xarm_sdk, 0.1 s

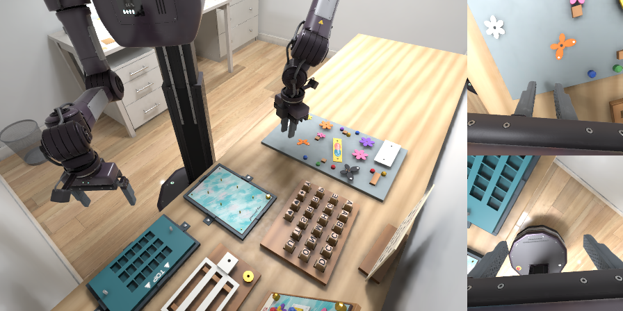R 502 -103 110, 0 0 -100, 0 -100 0, 110. L 222 396 75, 0 0 -100, 86 50 0, 26. Base. Camera 876 243 646, -69 -4 -72, 0 100 -5
right.set_servo_cartesian([501.8, -103.3, 109.6, 179.8, 0.1, -0.1])
right.set_gripper_position(850)
left.set_servo_cartesian([222.2, 395.5, 75.3, 179.8, 0.3, 120.2])
left.set_gripper_position(200)
base.move(0.0, 0.0, 0.0)

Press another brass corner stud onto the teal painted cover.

right.set_servo_cartesian([501.8, -103.2, 109.4, 179.9, 0.1, 0.0])
left.set_servo_cartesian([165.1, 417.5, 74.6, 179.9, 0.1, 120.1])
base.move(-0.3, 0.0, 0.0)
